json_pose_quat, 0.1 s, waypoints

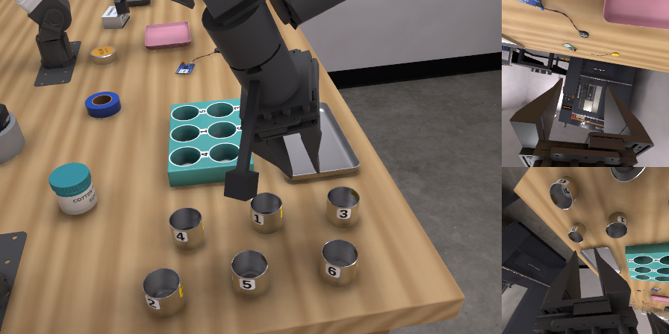R 438 -270 104, 39 20 -90, -89 31 -32, 29. L 352 300 109, 83 -20 -51, 22 98 -2, 75. Camera 330 -669 439, 10 77 -63, 99 -16 -4
{"right": {"position": [0.438, -0.270, 0.104], "rotation": [0.224, -0.587, 0.777, -0.039], "gripper": 0.029}, "left": {"position": [0.352, 0.300, 0.109], "rotation": [0.489, 0.090, 0.866, -0.064], "gripper": 0.075}}

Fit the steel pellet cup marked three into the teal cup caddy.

{"right": {"position": [0.493, -0.256, 0.094], "rotation": [0.117, -0.715, 0.689, -0.002], "gripper": 0.024}}
